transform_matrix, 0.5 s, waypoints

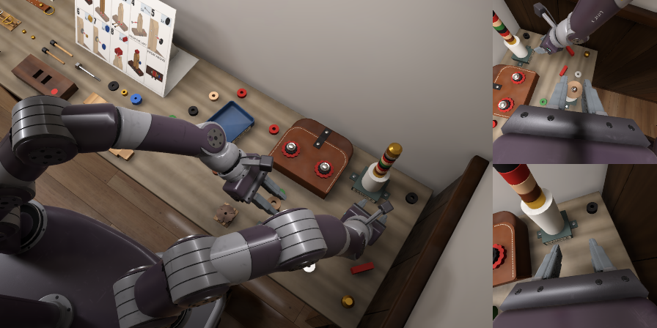R 507 -533 75, 68 -20 -70, -27 -96 0, 53. L 355 -311 277, -3 -69 -72, -100 5 -1, 29. Base. Camera 99 -408 1104, 35 21 -91, 45 -89 -4
right matrix: 0.676 -0.275 0.684 0.507 -0.192 -0.961 -0.197 -0.533 0.711 0.002 -0.703 0.075; gripper: 0.053
left matrix: -0.047 -0.998 -0.030 0.355 -0.720 0.055 -0.692 -0.311 0.692 -0.011 -0.722 0.277; gripper: 0.029
base: 0.000 0.000 0.000

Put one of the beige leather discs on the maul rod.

right matrix: 0.674 -0.269 0.688 0.507 -0.183 -0.963 -0.197 -0.533 0.715 0.006 -0.699 0.075
left matrix: -0.045 -0.999 -0.028 0.351 -0.715 0.052 -0.697 -0.324 0.698 -0.011 -0.716 0.273; gripper: 0.000
base: 0.000 -0.001 0.000
